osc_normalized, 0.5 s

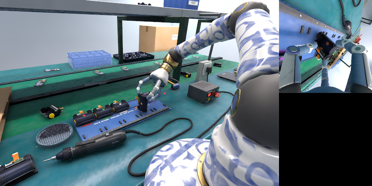R 492 -133 79, -3 74 -67, 12 67 73, 60, tips 0 -33 146, 36 18 146, -36 18 146. Base. Camera 41 283 399, 69 -57 -44, -63 -78 3

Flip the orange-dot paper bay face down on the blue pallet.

[0.008, 0.001, -0.048, 0.075, -0.014, -0.025, 0.36, 0.000, 0.000, 0.000, 0.000, 0.000, 0.000, 0.000, 0.000, 0.000, 0.000, 0.000, 0.000]
